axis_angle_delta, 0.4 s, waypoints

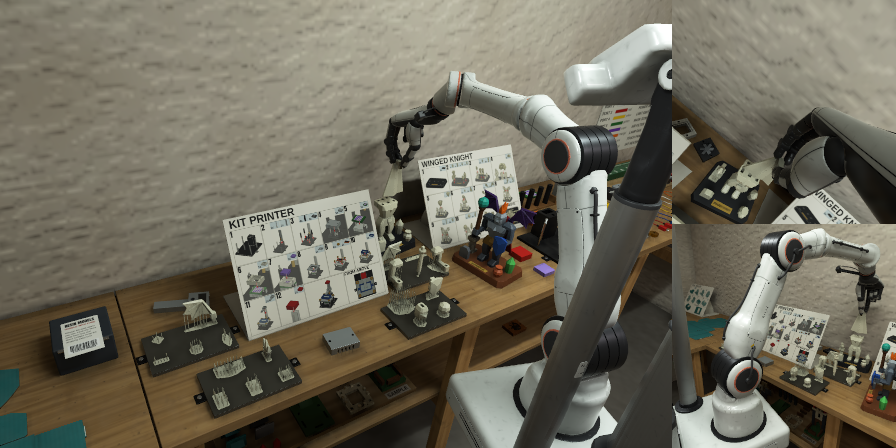R 761 130 311, 10 0 -99, 91 41 9, 13, tips 22 51 176, 34 85 178, 9 84 177, -14 61 79, -31 60 72. Base. Camera -479 646 853, 83 -22 -51, -22 -97 6

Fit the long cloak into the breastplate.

position: 4.4 3.0 -3.1; rotation: 0.43 -0.90 0.10 0.8; gripper: 0.0; thumb: 0.2 1.8 -0.7; index: -0.2 -1.0 -0.3; middle: 0.0 -0.8 -0.3; ring: 0.0 0.0 -0.1; little: 0.1 0.0 0.0
base: 0.0 0.0 0.0
